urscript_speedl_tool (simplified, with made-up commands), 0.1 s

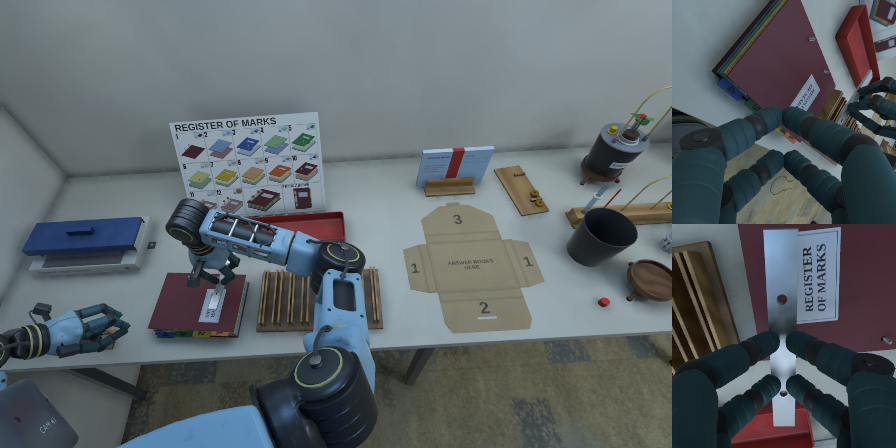R -307 781 419, 0 100 0, -99 0 14, 3, tips 18 -10 129, 19 9 129, -19 9 129, -19 -10 130. L -495 741 282, 49 73 49, 51 -69 52, 0, tips 19 5 130, 19 -8 131, -19 -7 131, -19 7 130. Base. Camera 909, -3 81 58, 100 3 0

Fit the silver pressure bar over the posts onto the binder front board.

right: speedl(in_tool([0.000, 0.000, 0.000, 0.00, 0.00, 0.00]), a=5)
right: rq_move(255)
right: set_thumb([0.000, 0.000, 0.000])
right: set_index([0.000, 0.000, 0.000])
right: set_middle([0.000, 0.000, 0.000])
right: set_ring([0.000, 0.000, 0.000])
left: speedl(in_tool([0.000, 0.000, 0.000, 0.00, 0.00, 0.00]), a=5)
left: rq_move(255)
left: set_thumb([0.000, 0.000, 0.000])
left: set_index([0.000, 0.000, 0.000])
left: set_middle([0.000, 0.000, 0.000])
left: set_ring([0.000, 0.000, 0.000])
set_base([0.025, 0.047, -0.01])
